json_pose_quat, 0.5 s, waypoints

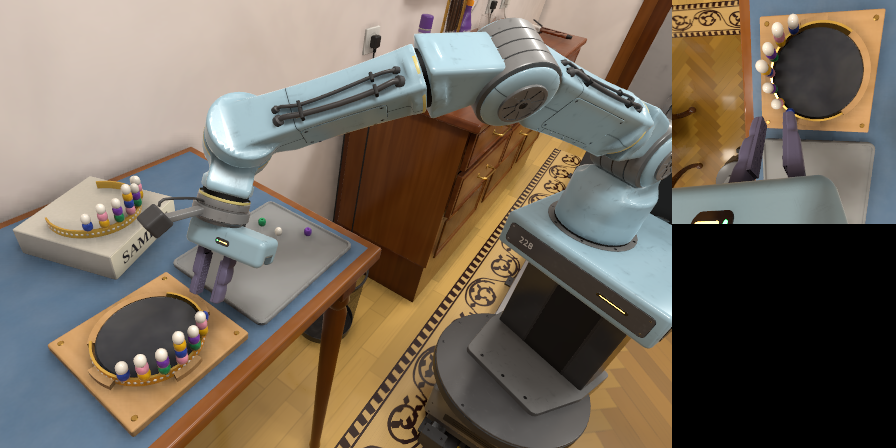R 803 -131 878, 42 27 -87, 53 -85 0, 20. Camera 905 257 1289, -49 -62 -61, -83 55 10
{"arm": {"position": [0.803, -0.131, 0.878], "rotation": [0.072, -0.929, -0.267, -0.247], "gripper": 0.020}}

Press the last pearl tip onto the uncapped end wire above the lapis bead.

{"arm": {"position": [0.664, -0.256, 0.844], "rotation": [0.125, -0.877, -0.361, -0.292]}}
